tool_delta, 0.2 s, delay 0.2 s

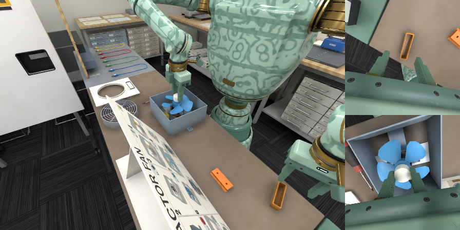R 17 379 541, 0 100 0, 49 0 -87, 33. L 313 402 180, 0 100 0, -79 0 62, 56. Base. Camera 491, -1 67 74, 100 1 0

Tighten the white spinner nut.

R500500501500500612490 L500500500 B500500500
